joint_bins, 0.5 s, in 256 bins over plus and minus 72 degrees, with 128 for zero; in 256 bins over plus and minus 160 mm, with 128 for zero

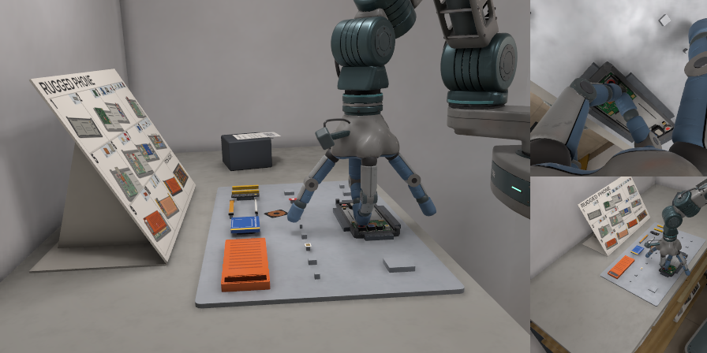R joints 42 -90 27 107 0 46 131, 442 174 33, 0 0 -100, 11 -99 0, 0, tips 0 -8 157, 107 0 151, 0 7 157, -107 0 151. Torso joints 536. Camera 524 933 286, 9 -97 -24, -100 -8 -4

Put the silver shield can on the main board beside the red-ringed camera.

128 128 128 128 128 128 128 18 128 123 129 134 128 123 128 134 130 121 128 122 128
